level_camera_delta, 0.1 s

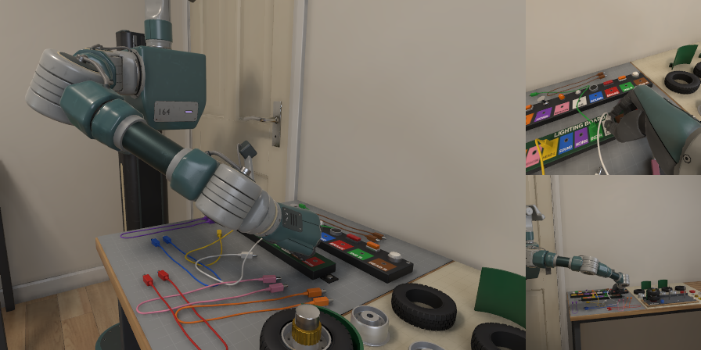R 67 254 583, 3 71 70, 100 -2 -2, 0, tips 18 39 123, 16 57 126, 6 45 63, -10 43 56, -22 41 51. Base. Camera 293, 1 21 98, 100 -3 0

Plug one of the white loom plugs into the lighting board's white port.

R497510502499500502500t502530485i507465480m500500500r500500500l500500500 B500500500
